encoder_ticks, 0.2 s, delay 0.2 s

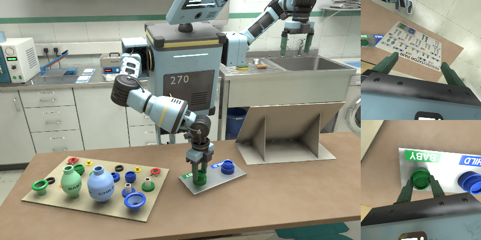R joints 96 20 -109 80 89 -69 31, 503 -101 52, 0 0 -100, -49 87 0, 42. L joints 8 130 23 104 133 -95 25, 339 391 464, 0 0 -100, 0 100 0, 110. Torso joints 504. Base. Camera 1298 -424 700, -86 27 -43, 30 95 -1
3141,2272,813,2955,3060,1259,2406,42,2142,3523,2304,3235,3561,966,2337,110,504,0,0,2048

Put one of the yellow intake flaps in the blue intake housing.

3141,2272,813,2956,3059,1259,2407,58,2142,3522,2304,3234,3561,966,2336,110,504,0,0,2048
